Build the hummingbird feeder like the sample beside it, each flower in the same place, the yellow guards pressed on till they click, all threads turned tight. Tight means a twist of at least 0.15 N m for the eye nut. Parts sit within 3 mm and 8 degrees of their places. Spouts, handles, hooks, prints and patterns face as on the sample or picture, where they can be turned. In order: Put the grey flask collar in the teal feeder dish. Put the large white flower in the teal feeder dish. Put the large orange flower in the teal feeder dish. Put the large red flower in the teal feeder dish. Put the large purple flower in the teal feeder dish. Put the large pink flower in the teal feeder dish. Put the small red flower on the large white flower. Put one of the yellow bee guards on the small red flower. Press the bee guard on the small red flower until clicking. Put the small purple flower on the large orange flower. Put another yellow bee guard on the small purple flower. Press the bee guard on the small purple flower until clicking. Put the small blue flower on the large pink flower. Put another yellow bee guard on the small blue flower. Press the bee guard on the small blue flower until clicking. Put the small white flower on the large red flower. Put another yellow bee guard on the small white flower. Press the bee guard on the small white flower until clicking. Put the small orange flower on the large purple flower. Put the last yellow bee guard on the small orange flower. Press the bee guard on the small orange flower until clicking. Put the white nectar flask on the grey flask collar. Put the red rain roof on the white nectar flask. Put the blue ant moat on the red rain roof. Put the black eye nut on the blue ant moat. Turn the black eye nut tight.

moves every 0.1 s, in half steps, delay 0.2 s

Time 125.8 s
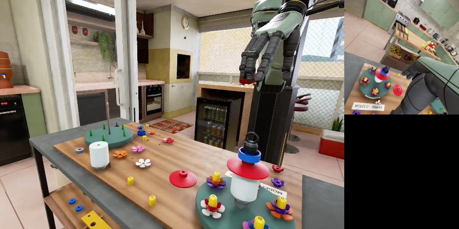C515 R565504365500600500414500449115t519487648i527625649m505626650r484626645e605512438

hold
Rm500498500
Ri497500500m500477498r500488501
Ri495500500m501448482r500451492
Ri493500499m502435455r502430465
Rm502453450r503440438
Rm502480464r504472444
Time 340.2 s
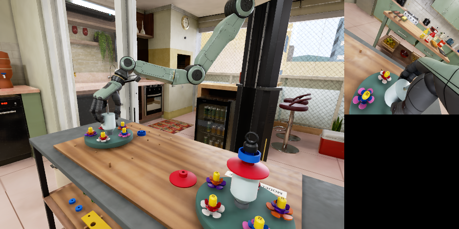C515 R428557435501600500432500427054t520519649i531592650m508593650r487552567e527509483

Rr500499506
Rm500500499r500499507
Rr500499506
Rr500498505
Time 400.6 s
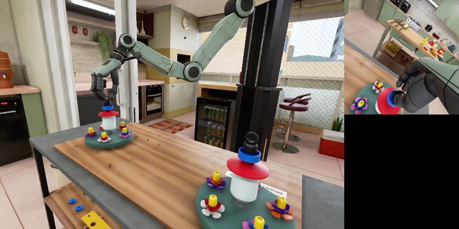C515 R429533434500600500437500422018t520539648i530576650m508575649r487548579e522505482

Rt499496503m500498502
Rt500502501i500494500m500495500
Rt500503499i500497499m500498499
Rt502519494i499490497m500491496r500500498
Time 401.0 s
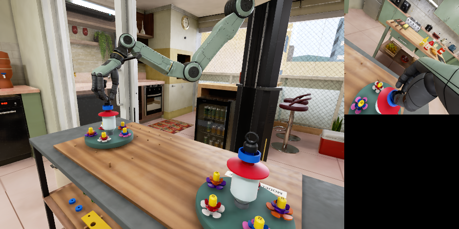C515 R429533434500600500437500422013t519540649i530572650m508571650r487548580e522505482

Rt500503500i500498500m500498500r499500500
Rt500506498i500497499m500497499r500500499
Rt501514495i499494498m499495498r500500497
R498500499500512500500t501512495i499495497m499495497
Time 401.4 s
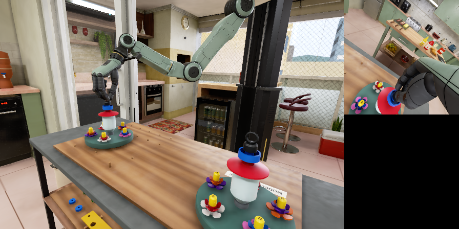C515 R429533434500600500437500422000t520547648i530566649m508566649r486548579e522505482

R498500499500528500500i499495498r500500496
R497500496500534500500t501511496m500496498r500500497
R497498496500536500500t501509497i499496499m500496499r500500497
R496498498500536500500t502511496r500501497
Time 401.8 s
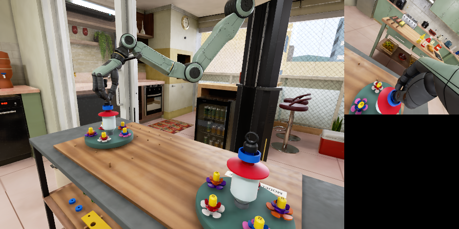C515 R429533434501600500428500431000t520549647i530565648m507565648r487548575e525507481

R496498498502536501500m500495498r500501497
R496500498502536501500t502510497m500496498r500501497
R496500498501536503500t501509497i500497499r500501497
R496500500499536502500t501508498i500498500m500497499r500501497
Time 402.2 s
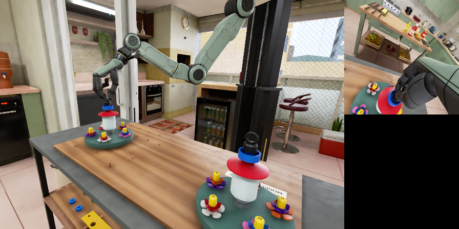C515 R429533433501600500410501456000t520548647i530564648m508565649r487549571e528509478

R496500500500536500500t501507498i500499500m500498499r500501498
R496500500503536499500t501506498i500501500r500502498
R496500500502536501500t501505498i500502500m500499499
R496500500500536500500t501503499i500503501r500501500
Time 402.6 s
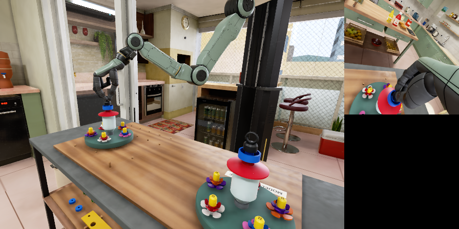C515 R428533433500600500402500482000t519547648i530564648m508567649r486551568e530509475

R497502501500536500500t502505498i500500501
R497502501502524501500t502508498i500498500m499496499r500499501
R497502501503510499500t503510497m499495498
R497502501501502498500
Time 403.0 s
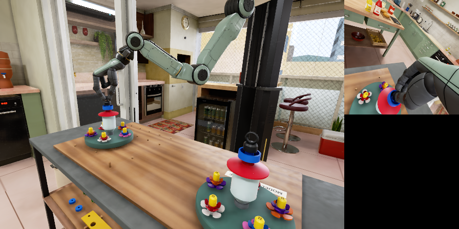C515 R428533433500600499400500505004t519544648i530565649m509568649r486552568e530508472

Rt503508497m500496498
R499502502500500500500t503507498m500497499r500501499
R497502501500512500500i500501500
R497502501500528500500t502508498
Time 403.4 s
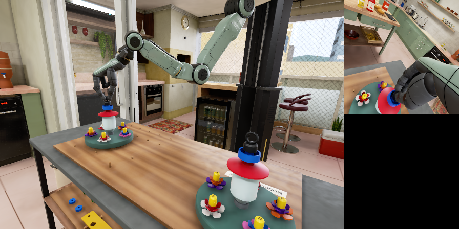C515 R428533433500600500400500507002t519545648i530563649m508568649r486551568e530508471

R497502501500534500500
R496502503501536498500
R496502503501536498500
R496502503500536500500t504510497i500498499m499495497r500499501
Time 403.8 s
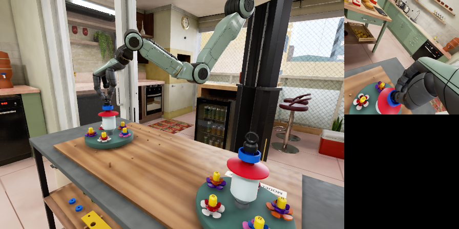C515 R428533433500600499404500527003t519545648i530564649m509568650r486552567e528506468

R497504501500536500500t505522492i499493497m499489495r500499502
R497506501503536499500t507535484i497487494m498483491
R497508501503536499500t507538481i497487494m498481490
R497510501500536500500m498481490r500500499
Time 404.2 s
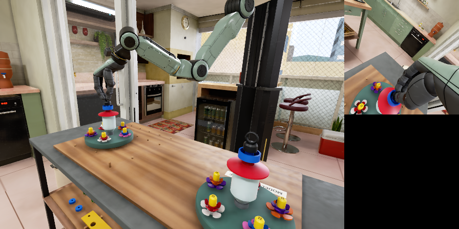C515 R427533433500600499415500552000t519547648i530561647m509568649r486551568e525502463

R497510505500536500500
R497510505501538498500t510531484i499495498m499480489
R496510507499538497500r500501499
R497510510499538497500
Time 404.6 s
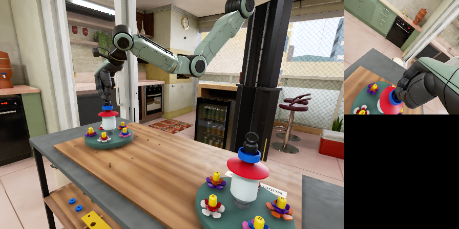C515 R427534432499600500432499573000t516552646i528553644m508568650r486551568e521496458

R501508512500538496500
R502510510500538496500
R503510511499538497500
R506510510499538497500
